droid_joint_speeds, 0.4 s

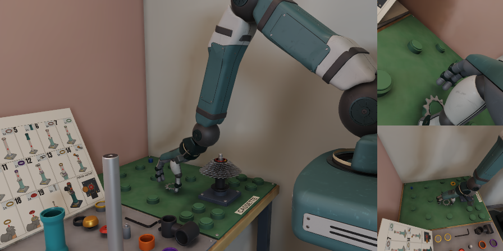R joints 9 44 119 -30 0, 604 -72 26, 17 -3 -99, 97 -16 17, 62, tips 15 8 125, 21 84 125, 4 85 125. Torso joints 646. Base. Camera 4 632 405, 58 -79 -20, -81 -59 -1

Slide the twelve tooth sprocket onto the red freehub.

[0.03, -0.01, 0.03, -0.03, 0.00, 0.37, 0.000, 0.003, 0.000, 0.000, 0.000, 0.000, 0.000, 0.000, 0.000, 0.000, 0.000, 0.000, 0.000]
